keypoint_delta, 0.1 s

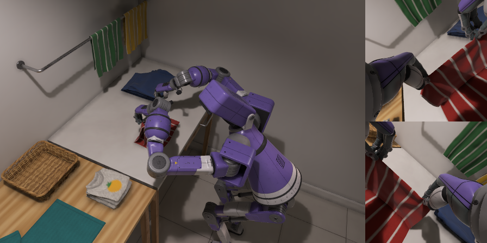R -69 1061 1281, -12 99 6, -96 -13 25, 0, tips 15 47 121, 20 58 126, 4 54 124, -13 49 122. L -149 1061 1111, -12 99 5, 81 13 -58, 0, tips 17 -47 120, 16 -59 125, 4 -54 123, -12 -52 122. Base. Camera 2032, 4 69 72, 100 -5 0

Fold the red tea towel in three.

R500500500500499500500499500t504525486i500477490m501491496r500500500 L500500500500500500500500500t503478487i503521491m501505497r500499500 B500500500
